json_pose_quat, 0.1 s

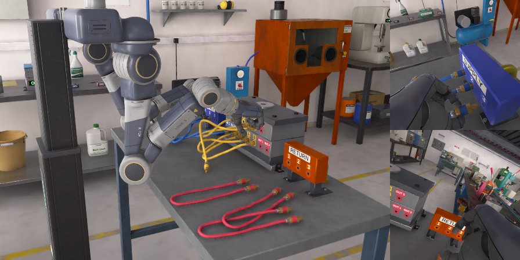R 432 -262 1077, 37 20 -91, 92 -17 35, 20, tips 15 22 125, 15 71 126, 6 43 74, -10 40 66, -21 40 59. L 589 332 936, 47 -3 -88, -6 -100 0, 5, tips 16 -32 124, 20 -58 126, 6 -45 62, -10 -43 55, -22 -42 51. Base. Camera -255 -1199 1445, 44 84 -31, 89 -46 0
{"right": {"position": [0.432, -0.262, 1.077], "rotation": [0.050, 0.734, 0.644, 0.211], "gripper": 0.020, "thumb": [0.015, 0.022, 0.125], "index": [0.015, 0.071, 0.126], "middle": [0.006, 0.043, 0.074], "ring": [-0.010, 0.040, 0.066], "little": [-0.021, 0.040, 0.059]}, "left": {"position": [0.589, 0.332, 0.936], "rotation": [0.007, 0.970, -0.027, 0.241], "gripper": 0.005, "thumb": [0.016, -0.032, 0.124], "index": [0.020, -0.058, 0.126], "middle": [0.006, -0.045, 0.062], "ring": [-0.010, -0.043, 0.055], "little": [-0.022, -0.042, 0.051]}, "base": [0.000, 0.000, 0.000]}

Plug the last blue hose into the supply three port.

{"right": {"thumb": [0.014, 0.023, 0.124]}, "left": {"position": [0.594, 0.332, 0.929], "rotation": [0.007, 0.970, -0.027, 0.242], "gripper": 0.000, "thumb": [0.019, -0.045, 0.120], "index": [0.018, -0.045, 0.121], "ring": [-0.010, -0.044, 0.055], "little": [-0.021, -0.041, 0.051]}}
